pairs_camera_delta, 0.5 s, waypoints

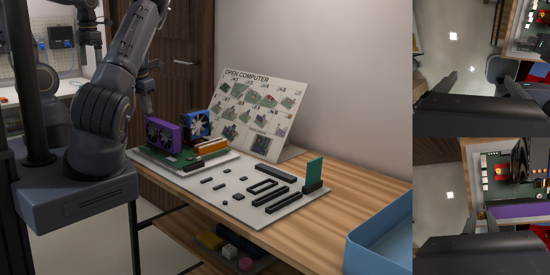R -217 -102 1427, 13 89 44, 66 26 -71, 23. L -424 -271 1448, 0 94 34, 67 25 -70, 110. Base. Camera 1315, 0 -94 -34

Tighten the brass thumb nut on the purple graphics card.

R: position x=+0 y=-1 z=+1 rotation rx=-6.5 ry=-2.6 rz=+7.2 | L: position x=+0 y=+0 z=+0 rotation rx=+0.1 ry=+0.0 rz=+0.0 | base forward=+0 left=+0 turn_left=+0.0
